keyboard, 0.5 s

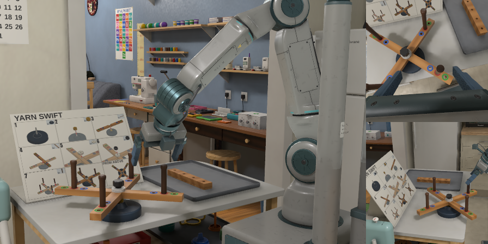R -74 288 1201, -25 82 52, 90 -1 44, 110. Camera 1310, 0 15 99, 100 -1 0

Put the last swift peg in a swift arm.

> a58 r41 w5 k3 q12 l2
